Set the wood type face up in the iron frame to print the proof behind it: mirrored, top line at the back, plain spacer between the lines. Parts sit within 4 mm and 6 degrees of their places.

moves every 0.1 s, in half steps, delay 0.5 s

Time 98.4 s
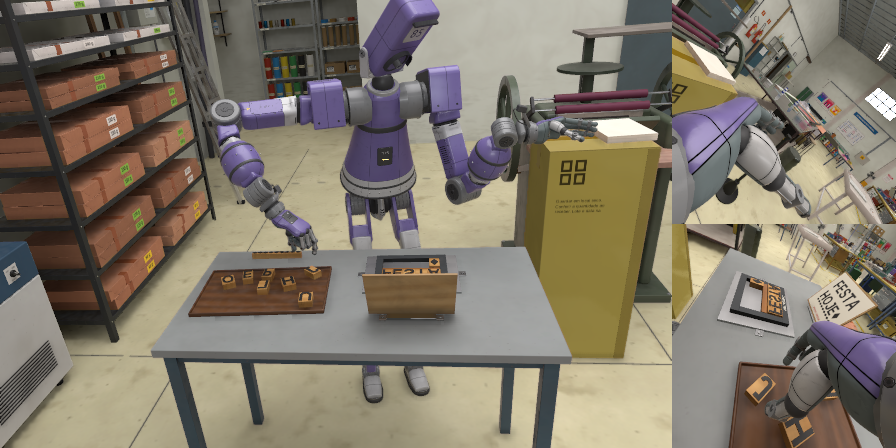C524 R451674602511598515580501440038t515511624i515583626m507543574r490540566e404578657 L665603608577514438437506423096t515512623i521394624m504394625r487393622e591659659

R443512503505532492500e495524530
R446516503505530492500e495532533
R448518502504530491500e496534531
R450520503504528491500e498536529
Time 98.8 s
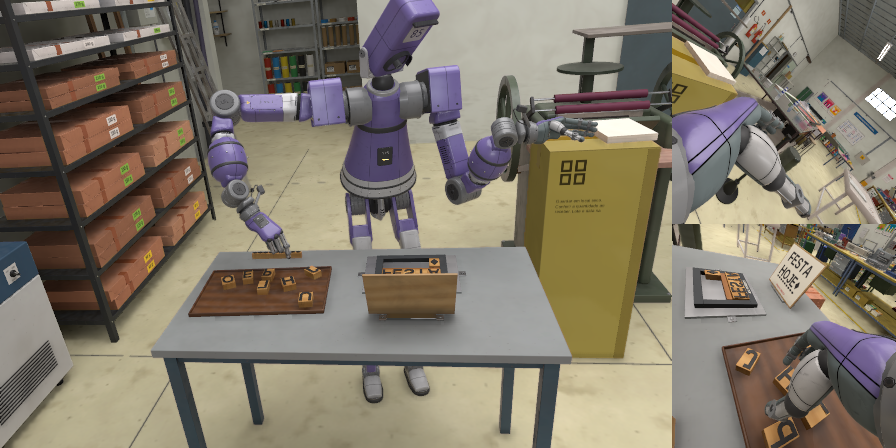C524 R434675602524596517556500417038t515511624i515583626m507543574r490540566e403576662 L665603608577514438437506423096t515512623i521394624m504394625r487393622e591659659

R452522504503526492500e499536523 Le500500500
R452528504503526492500e501540520 Le498500499
R457530503502524494500e502540516 Le497500498
R469530504502518494500e505538510
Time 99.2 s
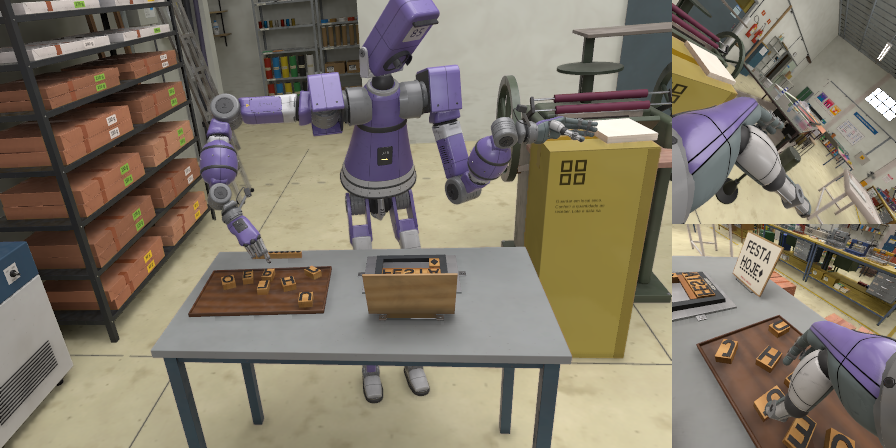C524 R422679603535593513536500407038t515511624i515583626m507543574r490540566e402582669 L665604608577514438437506423096t515512623i521394624m504394625r487393622e591659659

R482522502501512496500e502526504
R493510500e502512504
hold
R500500500
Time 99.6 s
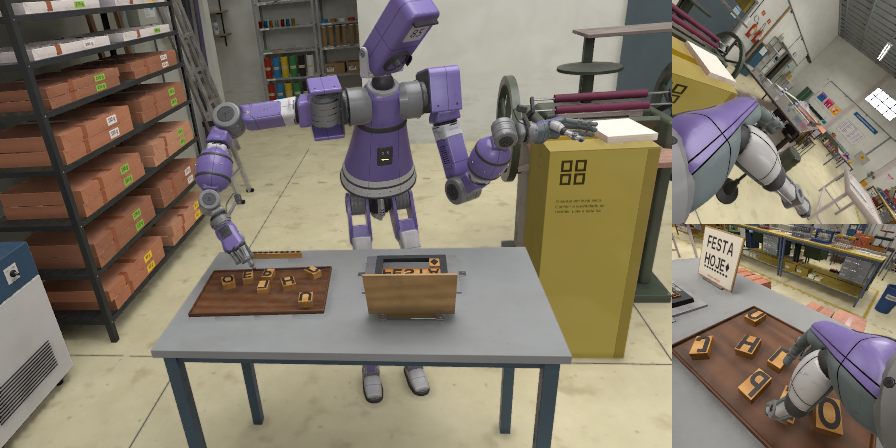C524 R413683603541591508519500402038t515511624i515583626m507543574r490540566e402591673 L665603608577514438437506423096t515512623i521394624m504394625r487393622e590659659

hold
hold
hold
hold
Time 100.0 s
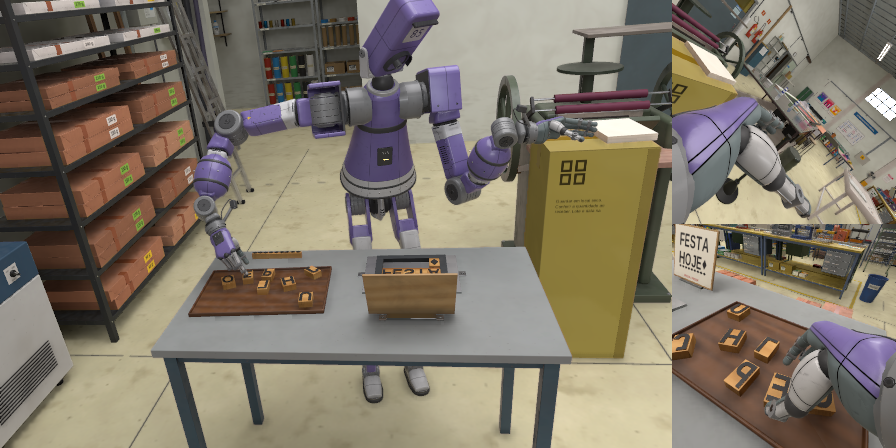C524 R410687603544589505512500401038t515511624i515583626m507543574r490540566e403594674 L665603608577514438437506423096t515512623i521394624m504394625r487393622e590658659

hold
R502500501500500512500
R504502501497500522500
R504508501496500528500
R503516499495500526500
R502522501497500515500
R500524500t500502500i500498500
